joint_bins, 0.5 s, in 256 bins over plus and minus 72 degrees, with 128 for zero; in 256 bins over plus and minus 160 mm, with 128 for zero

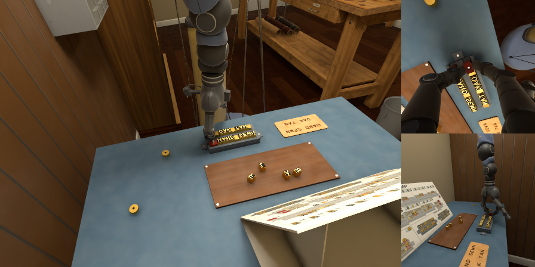R joints -3 108 -74 122 -15 -15 0, 144 -695 54, -5 -2 -100, -14 99 -1, 64, tips 0 -16 177, 15 16 179, -15 125 156. Torso joints 885. Base. Camera 353 -1179 528, -34 65 -68, 92 38 -10

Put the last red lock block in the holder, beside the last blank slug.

128 127 125 127 134 129 125 82 128 128 128 128 128 128 128 128 128 128 128 128 128
